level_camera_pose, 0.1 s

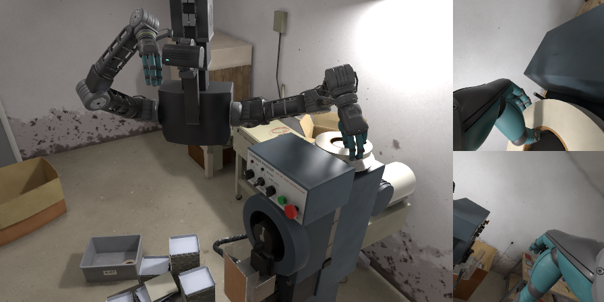R -217 349 1001, 6 94 -33, 25 -34 -91, 96, tips 15 -12 123, 21 104 125, 4 106 125, -13 107 122. L 372 507 844, 22 97 -3, -6 4 100, 41, tips 15 -18 124, 24 -73 125, 6 -74 125, -10 -43 55. Base. Camera 2076, 0 51 86, 100 0 0
R446587500506594467525466409096t500500500i500500500m500500500r500500500 L593627461522597497494504600041t500500500i500500500m500500500r500500500 B500500500

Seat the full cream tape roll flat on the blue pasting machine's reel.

Rt500501501i500502500 L593626461522597490494512599026t503465489i498518495m500515496r500501500
